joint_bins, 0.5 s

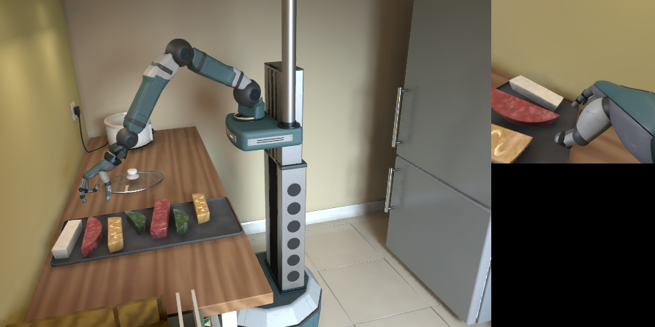R joints -20 50 95 -10 33, 675 260 95, 8 38 -92, 99 -10 5, 40, tips 15 9 125, 15 85 125, 6 44 74. Torso joints 726. Base. Camera 437 1579 711, -20 -90 -38, -97 24 -4

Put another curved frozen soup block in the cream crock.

102 155 75 159 138 106 128 128 128 128 128 128 128 128 128 128 128 128 128
